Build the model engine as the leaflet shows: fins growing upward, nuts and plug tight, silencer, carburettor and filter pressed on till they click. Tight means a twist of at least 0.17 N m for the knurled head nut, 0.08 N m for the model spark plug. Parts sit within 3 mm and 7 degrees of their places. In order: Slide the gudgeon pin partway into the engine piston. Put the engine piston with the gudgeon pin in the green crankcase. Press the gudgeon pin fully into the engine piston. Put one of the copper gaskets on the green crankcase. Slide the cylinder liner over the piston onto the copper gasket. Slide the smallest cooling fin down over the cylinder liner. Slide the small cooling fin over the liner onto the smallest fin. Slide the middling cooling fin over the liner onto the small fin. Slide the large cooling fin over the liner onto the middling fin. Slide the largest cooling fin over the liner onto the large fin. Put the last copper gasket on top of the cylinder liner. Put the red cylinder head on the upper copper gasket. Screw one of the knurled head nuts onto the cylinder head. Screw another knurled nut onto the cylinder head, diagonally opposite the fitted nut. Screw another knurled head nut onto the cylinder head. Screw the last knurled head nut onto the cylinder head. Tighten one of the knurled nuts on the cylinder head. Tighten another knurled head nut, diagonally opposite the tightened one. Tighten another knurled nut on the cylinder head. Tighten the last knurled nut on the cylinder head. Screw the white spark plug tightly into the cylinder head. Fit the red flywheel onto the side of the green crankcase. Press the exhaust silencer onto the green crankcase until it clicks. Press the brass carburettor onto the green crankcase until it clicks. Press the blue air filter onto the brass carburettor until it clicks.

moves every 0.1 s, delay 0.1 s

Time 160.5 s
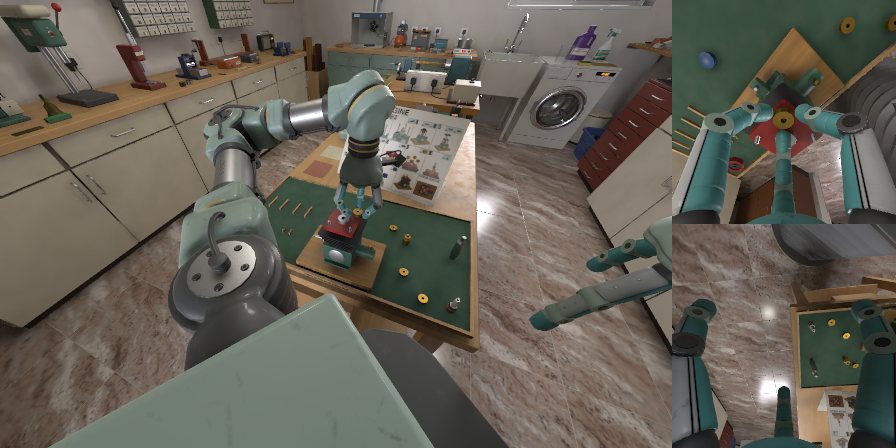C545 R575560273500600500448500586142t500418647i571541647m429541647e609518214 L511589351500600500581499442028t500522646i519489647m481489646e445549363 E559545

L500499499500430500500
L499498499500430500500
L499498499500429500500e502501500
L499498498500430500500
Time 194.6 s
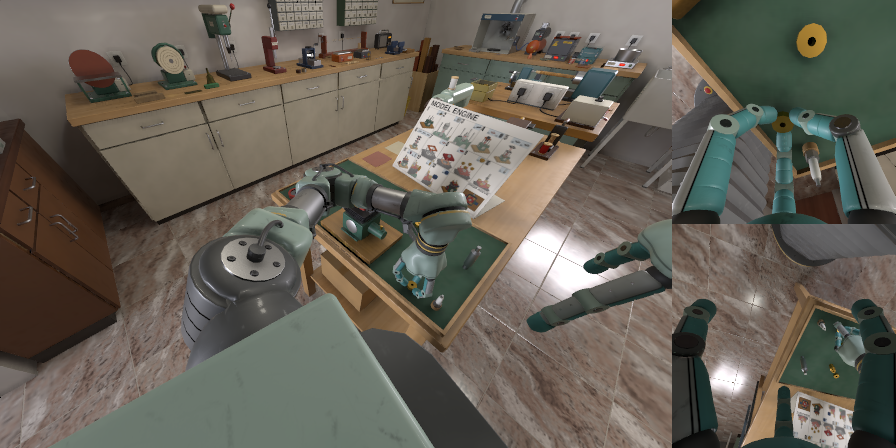C545 R575562274500600500448500586142t500418647i571541647m429541647e609519215 L546626323500600500573500569018t500515646i515492646m483491646e489580362 E559545

L482470522500462500500
L480469523500459500500
L480468524500458501500e475481507
L481468524500458501500e476480506
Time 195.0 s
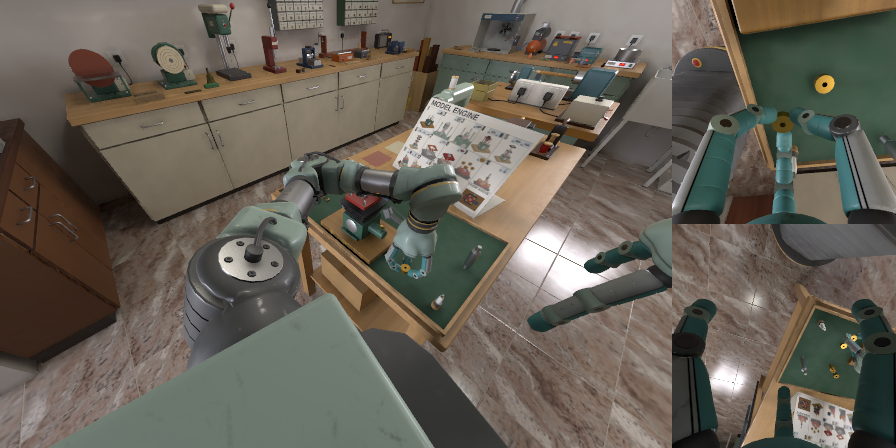C545 R575561273500600500448500585142t500418647i571541647m429541647e609519214 L541616331501600499539500592018t500515646i515492646m483491646e482574364 E559545

L481468524500457501500e476480505
R500499498 L480469524500457500500e476483503
L480468525500458500500e475478503
L480468525500458500500e476479502
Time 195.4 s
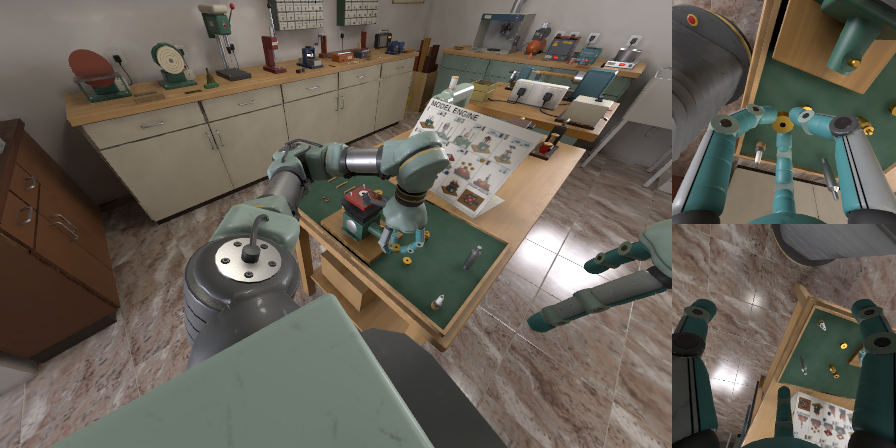C545 R575561273500600500448500586142t500418647i571541647m429541647e609519214 L533605340500600499484501599018t500515646i515492646m483491646e471566366 E559545

L480468525500458501500e478477501
L481469524500458501500t500491496i487505493m514507493e477478501
L482472522500461501500
L483475520501464500500
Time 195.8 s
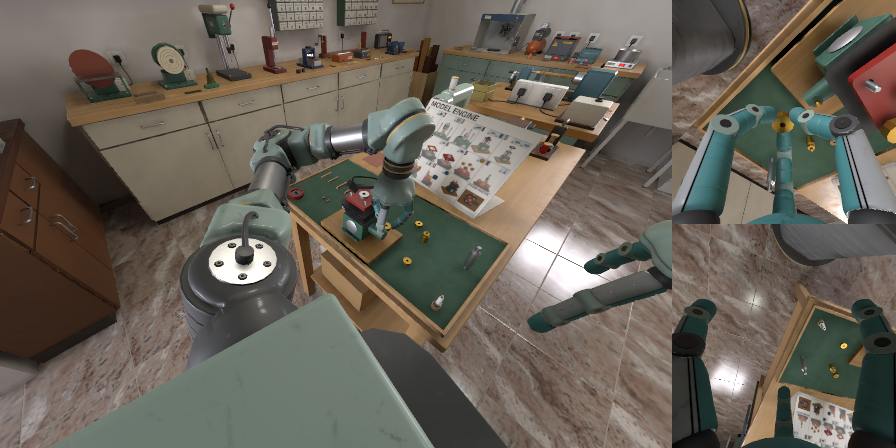C545 R575561273500600500448500586142t500418647i571541647m429541647e609519214 L528596348500600499444501583018t500515646i515491646m483491646e465560367 E559545

L483476520501465500500e483485498
L483477521501463500500e482485498
L483479521500463500500e483485498
L483483520500465500500e484490498
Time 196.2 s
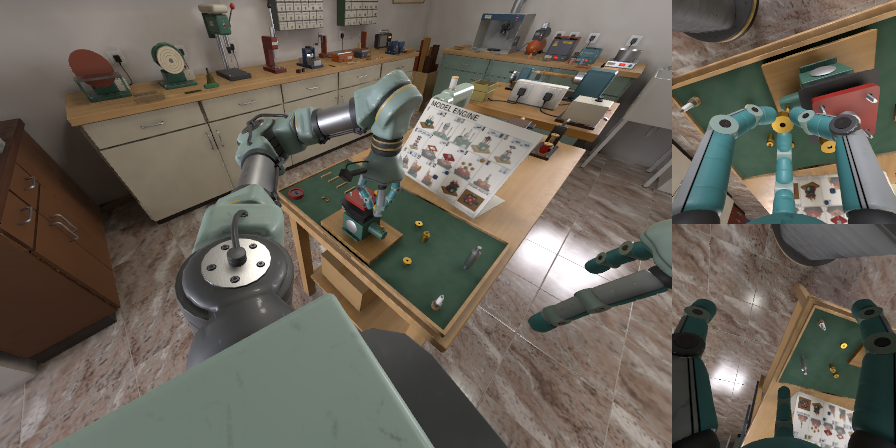C545 R575561273500600500448500586142t500418647i571541647m429541647e609519214 L522589355500600500415500552018t500515646i514491646m483491646e458555366 E559545

L483487520500465500500e486494497
L483492521500463501500e485497497
L482496522500461501500
L481499523500459500500
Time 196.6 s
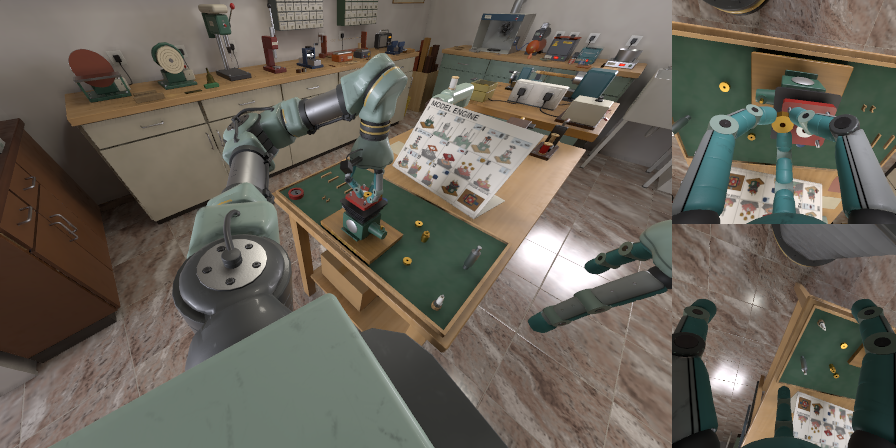C545 R575561273500600500448500586142t500418647i571541647m429541647e609519214 L516585364500600499400500507018t500515646i514491646m483491646e451552365 E559545

L480501524501459500500
L481504523501460500500
L483505520501465500500
L487505515500472500500
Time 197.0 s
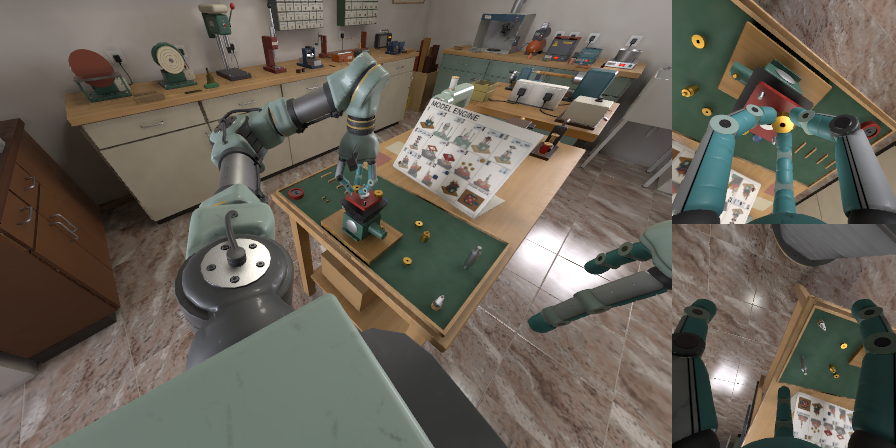C545 R575562273500600500448500586142t500418647i571541647m429541647e609519214 L511586371500600500406500466018t500515646i514491646m483491646e446552363 E559545

L492503509500482500500i487507494m514506493
hold
hold
L499498499
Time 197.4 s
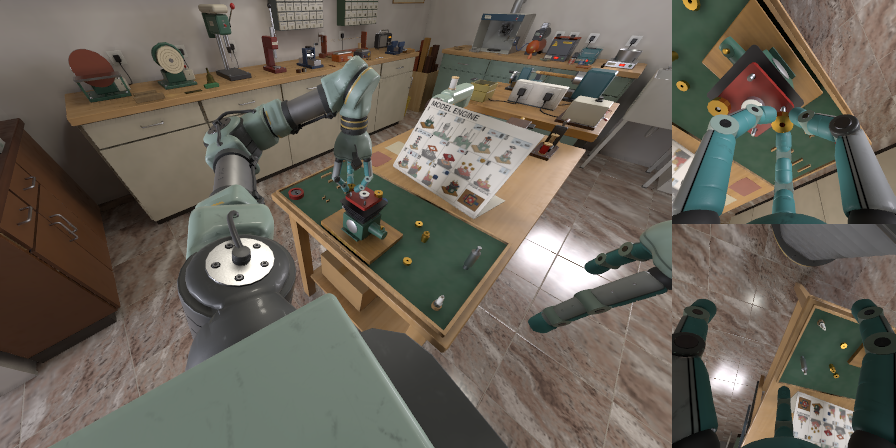C545 R575562273500600500448500586142t500418647i571541647m429541647e609519214 L508588375500600499415500447018t500515646i515491646m484490646e443553362 E559545

hold
hold
hold
L500501497i486505493
L500504496
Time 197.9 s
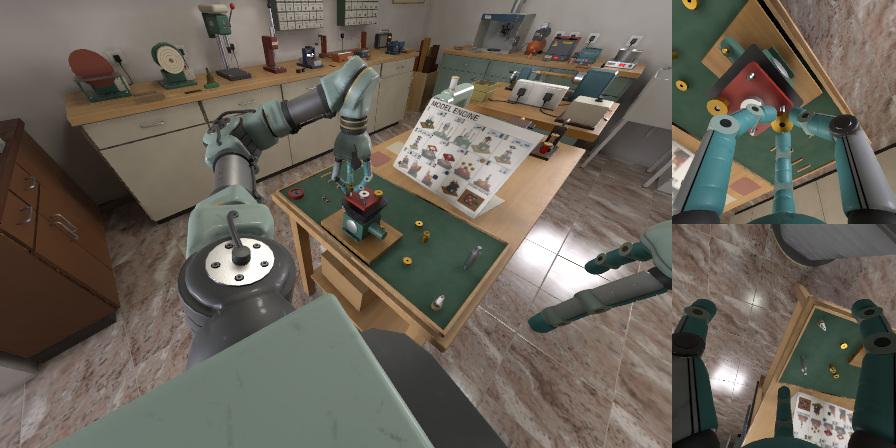C545 R575562273500600500448500586142t500418647i571541647m429541647e609519214 L508587375500600500415500448018t500515646i515491646m484490646e443553362 E559545

L500506496
L499506497
L499506498
L499505498
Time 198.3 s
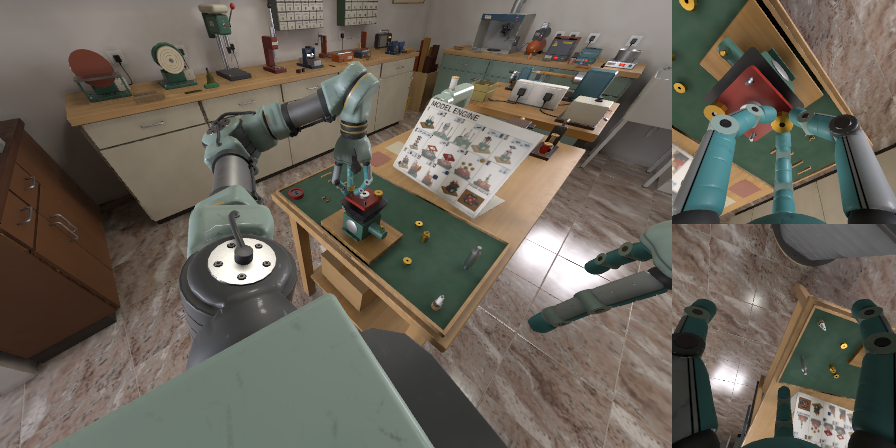C545 R575562273500600500448500586142t500418647i571541647m429541647e609519214 L508590374500600500415500448018t500515646i515491646m484490646e443553362 E559545

L500503498
hold
hold
L500499499501521500500
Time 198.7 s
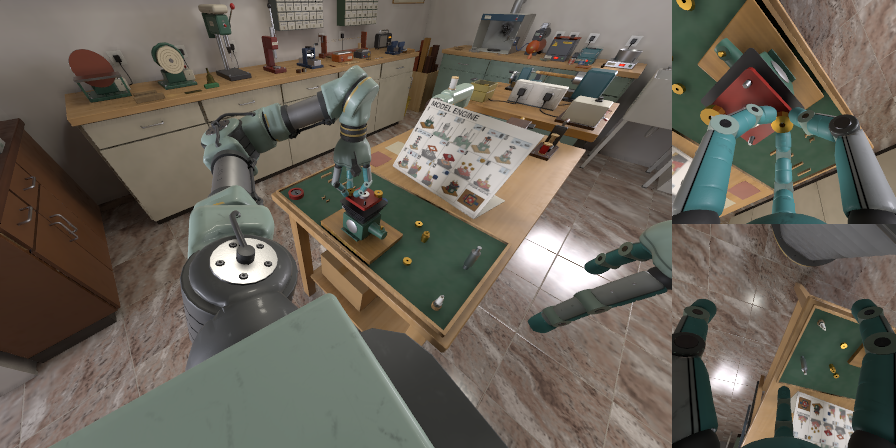C545 R575562273500600500448500586142t500418647i571541647m429541647e609519214 L508591374500600500415500448018t500515646i515491646m484490646e442553362 E559545

L500499499501544500500
L500499499501562500500
L500500499500567500500t500493497i489506494m512505494
L500499499500568500500i489508494m514505494
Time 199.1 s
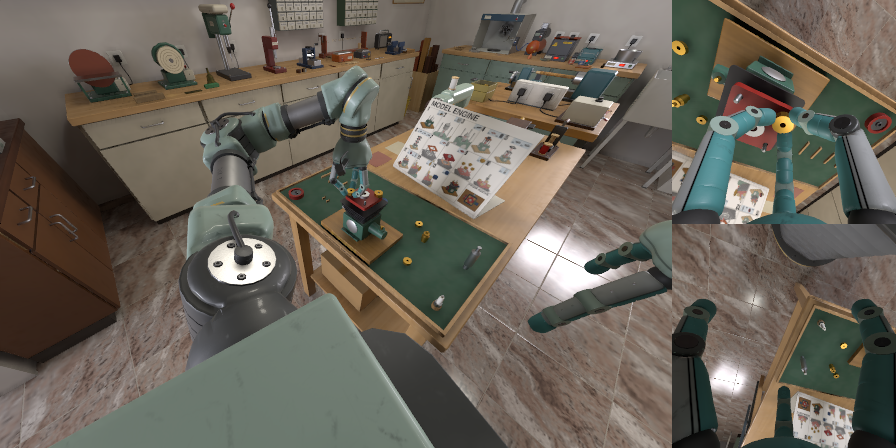C545 R575562273500600500448500586142t500418647i571541647m429541647e609519214 L508591374500600500400500493018t500515646i513489646m483491646e442553362 E559545

L500499499500569500500t500491496m515505493
L500499499500569500500
L500499498500569500500
L501499498500569500500
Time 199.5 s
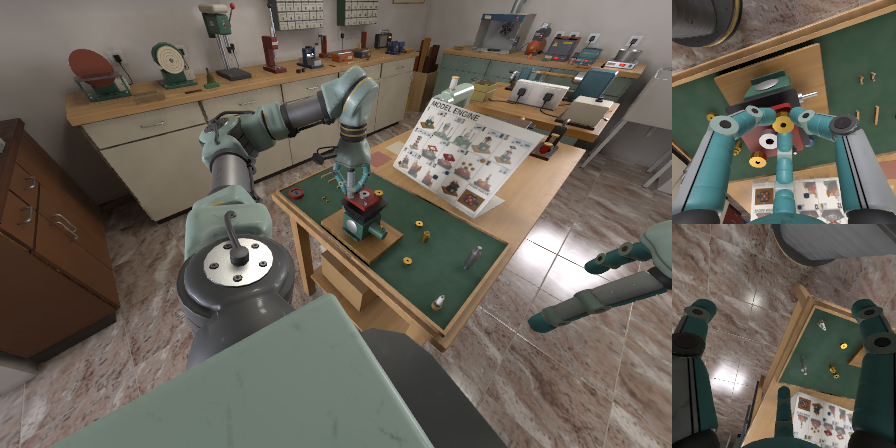C545 R575562273500600500448500586142t500418647i571541647m429541647e609519214 L508591374500600500425500566018t500515646i513490646m483491646e442552362 E559545

L501499498500569500500
L501499497500569500500
L501499497500569500500
L500499497500569500500i489508494m515504494
